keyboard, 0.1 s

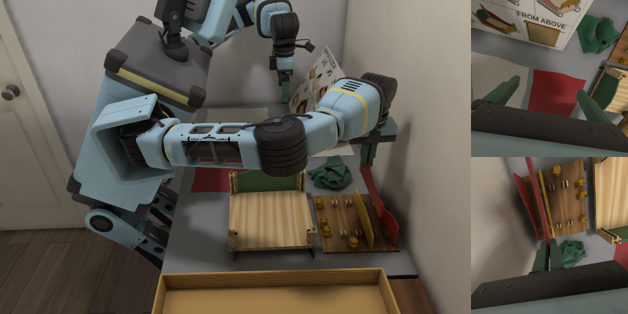R 307 588 772, 3 100 0, -100 3 3, 5. L 120 516 1091, -1 100 1, -1 1 -100, 110. Base. Camera 1527, -4 58 81, 100 7 0

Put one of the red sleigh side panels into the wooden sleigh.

R> a12 r5 w2 x5
